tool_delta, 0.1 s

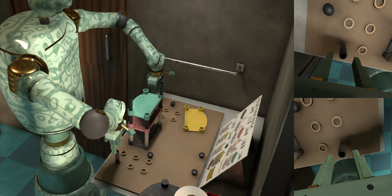R -117 1003 1018, 0 100 -1, -39 -1 -92, 40. L 61 1005 1434, 2 100 1, -39 1 -92, 40. Base. Camera 1114, 1 59 81, 100 -2 0

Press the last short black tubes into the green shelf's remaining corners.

R499498516500500500500 L500500516
